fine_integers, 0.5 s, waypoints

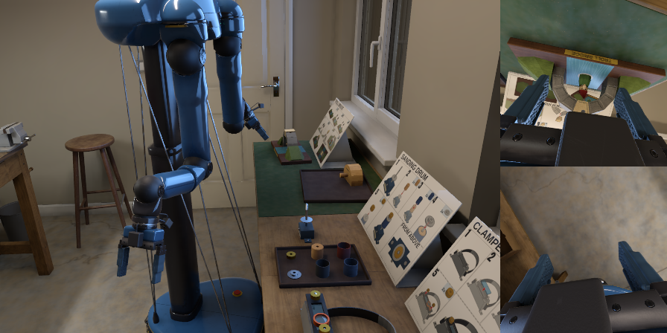R 60 -612 127, -4 -42 -91, -100 9 0, 94. L 123 660 121, 57 19 -80, -34 94 -2, 94. Base. Camera 572 -1386 765, -24 90 -37, 97 24 -3
6015,-61173,12737,18814,-20578,4174,9400,12271,65985,12058,-4459,24633,1238,9400,0,0,0

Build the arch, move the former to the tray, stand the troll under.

done
